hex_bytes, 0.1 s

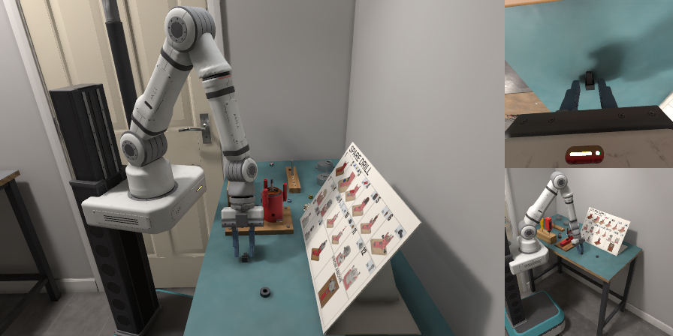R -51 540 680, -2 93 -36, 100 0 -4, 30. Camera 564, -2 39 92, 100 5 0

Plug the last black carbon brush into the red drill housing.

7F48008047FC87F80ABA8
